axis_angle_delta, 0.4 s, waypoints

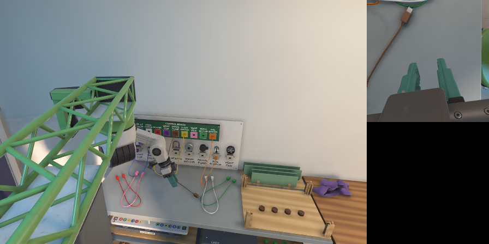R 583 -204 128, -6 -37 -93, -100 9 3, 30. Base. Camera -387 -212 930, 91 -4 -42, -4 -100 0

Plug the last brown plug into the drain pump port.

position: 1.5 -7.3 -2.3; rotation: 0.02 -0.09 -1.00 27.5
base: 0.0 0.0 0.0
